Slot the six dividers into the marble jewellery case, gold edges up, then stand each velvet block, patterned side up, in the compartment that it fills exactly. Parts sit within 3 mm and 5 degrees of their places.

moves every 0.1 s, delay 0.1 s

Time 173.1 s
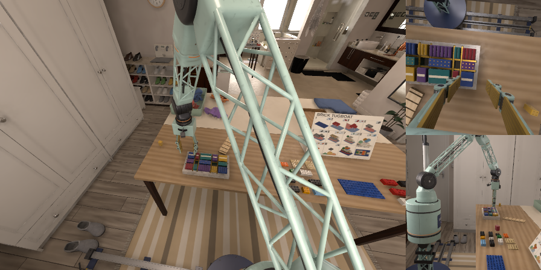C542 R469672404502600499402502518082e499493343

R454502527501502502500
R454501527502502502500
R454501527502502501500
R454501527502502501500
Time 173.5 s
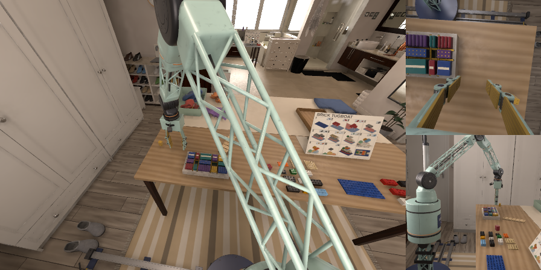C542 R447673416502600499402502521082e489502346

R454502528501502502500
R454502528501502502500
R454502528502502502500
R457502524
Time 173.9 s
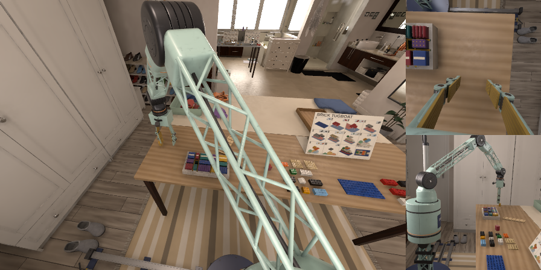C542 R431673426502600498403502524082e479514350

R465502520502501502500
R474502516502501502500
R482504512502501502500
R489504507
